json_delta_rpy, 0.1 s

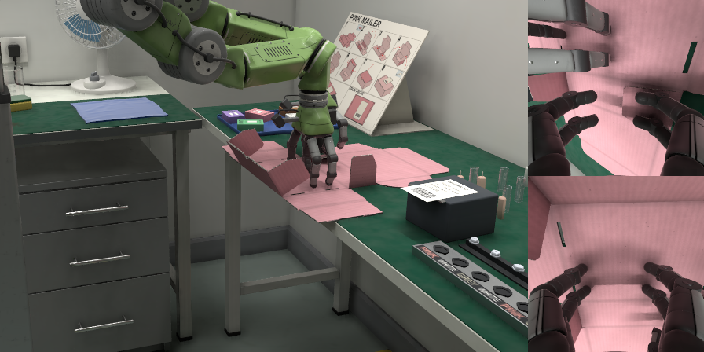R 534 -39 770, 1 0 -100, -2 100 0, 80, tips 19 -48 147, 18 48 146, -18 48 147, -18 -48 146. L 613 40 782, 3 -49 -87, -1 87 -49, 47, tips 19 31 130, 18 -32 131, -18 -32 130, -18 32 130. Base. Camera -136 -1403 1281, 36 87 -32, 93 -38 2

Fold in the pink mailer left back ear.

{"right": {"grip": 0.67}, "left": {"position": {"x": 2.6, "y": 2.8, "z": 6.0}, "rotation": {"roll": 2.2, "pitch": -1.1, "yaw": 0.2}, "grip": 0.38}}
